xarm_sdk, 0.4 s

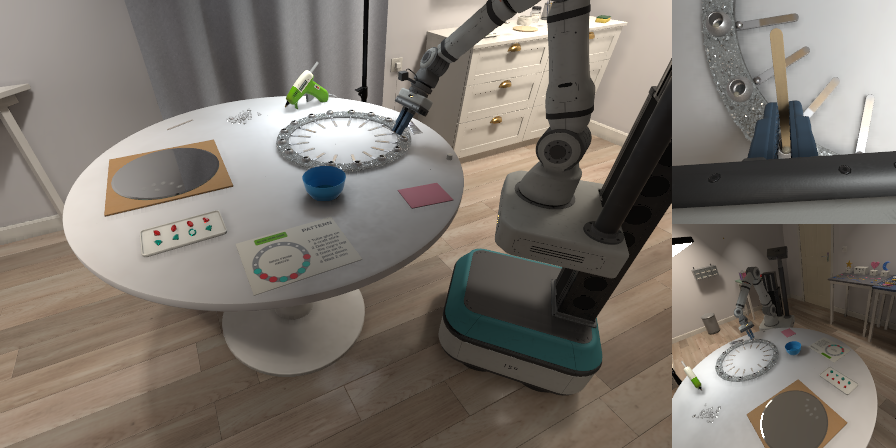R 526 -13 55, 32 44 -84, 81 -58 1, 9. Base. Camera 260 1097 557, 32 -72 -62, -92 -39 -2
arm.set_servo_cartesian([525.6, -13.2, 55.0, 179.6, -33.2, 54.5])
arm.set_gripper_position(69)
base.move(0.0, 0.0, 0.0)

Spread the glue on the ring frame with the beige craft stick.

arm.set_servo_cartesian([525.9, -13.2, 57.5, 179.6, -33.1, 54.5])
arm.set_gripper_position(50)
base.move(-0.3, 0.0, 0.0)
